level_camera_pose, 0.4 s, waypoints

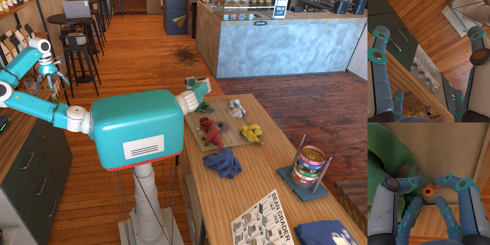R 61 1038 1660, 0 100 0, -88 0 48, 33, tips 0 -23 123, 23 0 123, 0 23 123, -23 0 123. L -681 611 1158, 0 100 0, 94 0 35, 126, tips 0 73 123, 73 0 123, 0 -73 123, -73 0 123. Base. Camera 1073, 1 59 81, 100 -2 0
R515759665500600500412500548033t500500500i500500500m500500500r500500500 L330653539500600500594500535126t500500500i500500500m500500500r500500500 B500500500

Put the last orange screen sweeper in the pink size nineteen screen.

R515762665500600500412500548032t500499500 L330653539500600500594500534126
